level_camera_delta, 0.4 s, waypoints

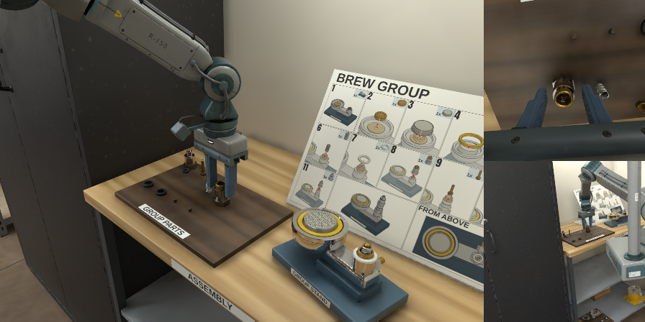R -43 414 701, -1 100 -1, -69 0 73, 46. Camera 468, 0 45 89, 100 0 0

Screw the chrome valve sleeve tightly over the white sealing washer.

R500512500500501500500
